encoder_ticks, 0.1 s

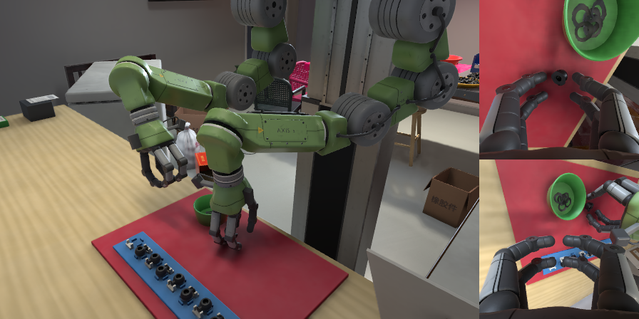R joints 3 -24 79 57 149 147 38, 462 -107 110, -2 43 -90, -2 90 43, 10, tips 19 -13 130, 18 13 131, -18 13 130, -18 -12 130. L joints -22 -29 85 43 55 -136 90, 403 49 29, -15 -1 -99, -95 -28 14, 38, tips 19 27 147, 18 -27 146, -18 -27 147, -18 27 146. Torso joints 688. Base. Camera 808 474 508, -62 -64 -45, -72 70 0
2078,1770,2952,2699,3741,3715,2477,10,19,-13,130,18,13,131,-18,13,130,-18,-12,130,1798,1722,3014,2540,2677,497,3077,38,19,27,147,18,-27,146,-18,-27,147,-18,27,146,688,0,0,2048

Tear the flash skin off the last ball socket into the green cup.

2078,1771,2952,2699,3741,3715,2477,10,19,-12,130,18,13,131,-18,13,130,-18,-12,130,1795,1716,3016,2544,2675,499,3078,17,19,15,147,18,-16,146,-18,-15,147,-18,15,146,688,0,0,2048
